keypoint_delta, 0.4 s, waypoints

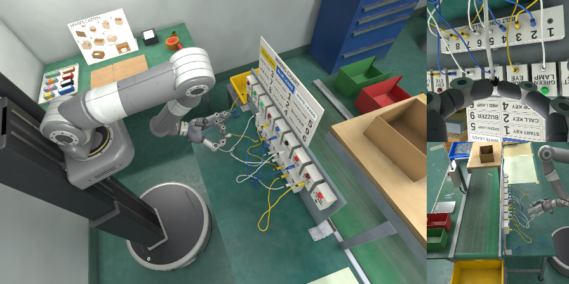R -48 800 554, 91 42 2, 3 -11 99, 4, tips 0 -18 159, 30 98 175, 0 10 161, -30 97 175. Base. Camera 1781, -11 83 54, 99 13 0

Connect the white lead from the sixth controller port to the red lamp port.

R514497428499497489501498480t500511493i500495503m500485491r500495502 B500500500
